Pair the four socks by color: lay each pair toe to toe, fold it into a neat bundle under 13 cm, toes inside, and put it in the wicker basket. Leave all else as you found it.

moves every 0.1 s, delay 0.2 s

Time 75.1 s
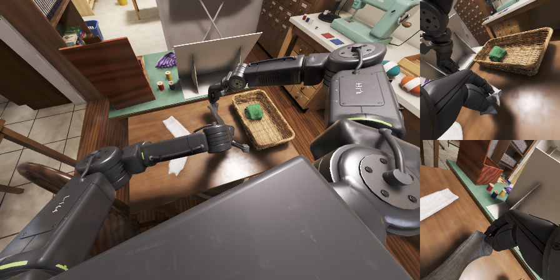C560 R502629373489599490433499574000t513540602i517548606m503546605r490541602l477543592e580554323 L517628317514599497476500403000t514462602i517450606m503453605r490457602l477456591e431590276 E475559

R442502480502501498500 L441503482500500502500e447492476
R442503480 L441504482500500502500e448491472
R444506481502501499500 L443507483500500503500
R448510483502500499500 L447511484500501503500
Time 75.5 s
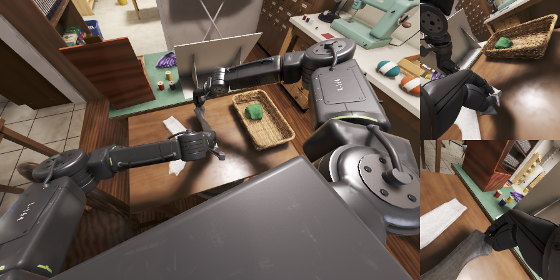C560 R484630367491599491433500574000t513540602i517548606m503546605r490541602l477543592e567555328 L499629312512599498475501403000t514462602i517450606m503453605r490457602l477456591e414586271 E475559

R454516485503500498500 L454517486500500504500
R461520487503500498500 L461522487500500504500
R466523489503500498500 L467524489
R470524490502500498500e464517497 L470525490500500503500
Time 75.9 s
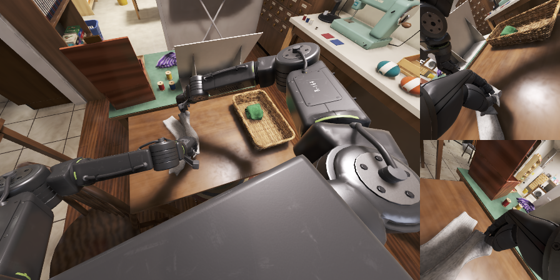C560 R466633362493600494434500575000t513540602i517548606m503546605r490541602l477543592e553560332 L481633307509600498475501403000t514462602i517450606m503453605r490457602l477456591e399584260 E475559

R473523491e466515496 L473524492
R477521492 L477522494501500502500
R485520492501500500500 L483521497
R493518492 L490519502
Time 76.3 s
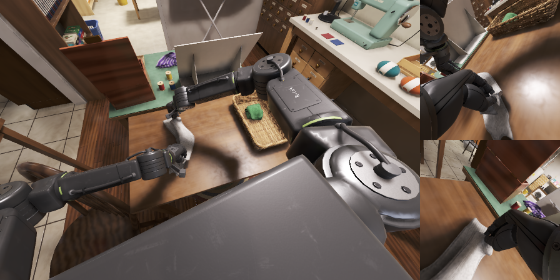C560 R455641359496600496434500575000t513540602i517548606m503546605r490541602l477543592e540565331 L470641304506600499475500403000t514462602i517450606m503453605r490457602l477456591e392586252 E475559

R499517491 L496517505
R503514492 L499514507
R503510493 L500509505
hold
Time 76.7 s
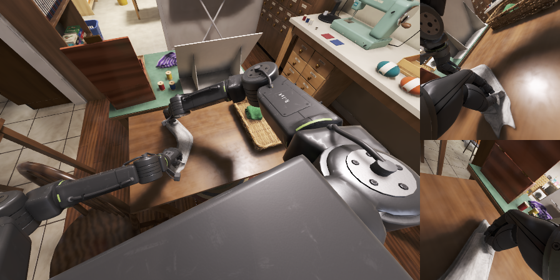C560 R451648357496600497434500575000t513540602i517548606m503546605r490541602l477543592e536570330 L465648304505600499475501403000t514462602i517450606m503453605r490457602l477456591e391588248 E475559

R501501498
hold
hold
hold
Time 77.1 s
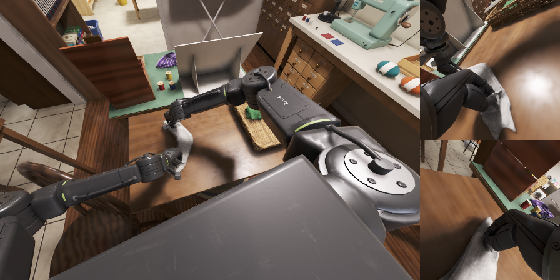C560 R451650355496600497434500575000t513540602i517548606m503546605r490541602l477543592e536572329 L465650306505600499475501403000t514462602i517450606m503453605r490457602l477456591e392589248 E475559

L501500499
R501500500 L502500500
hold
R502500500
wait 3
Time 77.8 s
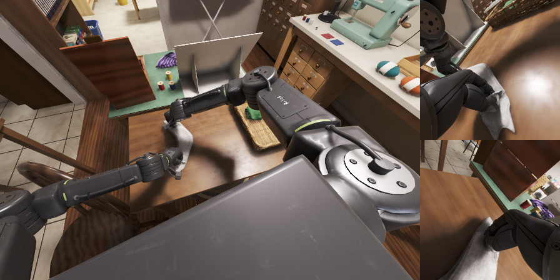C560 R452651356496600497434500575000t513540602i517548606m503546605r490541602l477543592e536572329 L465651306505600499475501403000t514462602i517450606m503453605r490457602l477456591e392589249 E475559

R498499501 L500500496
R496499504 L499500493
R494499506t502510496i500489496m500496499r500502500l500502500 L498500491t501489495i500512496m500505498r500499500l500498500
R494499506t501499500i500496498m500501499r499506500l500504500 L498500490t499500500i500505499m500500499r500495500l499494501
R494499506t500488502i500504499m500506500r500508500l500511500 L498500490t499511502i500498500m500495500r500491500l500490500
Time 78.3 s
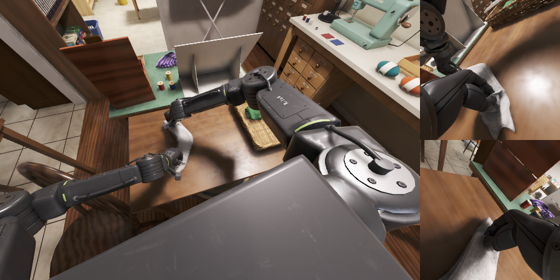C560 R451650356496600497434500575000t513540602i517548606m503546605r490541602l477543592e535572329 L465651305505600499475501403000t514462602i517450606m503453605r490457602l477456591e392589248 E475559

R495500506t500490502i500500499m500503500r500506500l500505500 L498500490t498509502i500499499m500497500r500493500l500494500
R494500506t500484502i500506500m500507501r500508500l500506500 L498500490t499515502i500492500m500492501r500492500l501493500
R495500505t500492501i500503500m500503500r500505500l500504500 L498500491t499505501i500498500m500498501r500497500l500498500
R496499504t500488500i500508500m500508500r500509500l500509500 L499500493t500507500i500494500m500494500r500493500l500493500
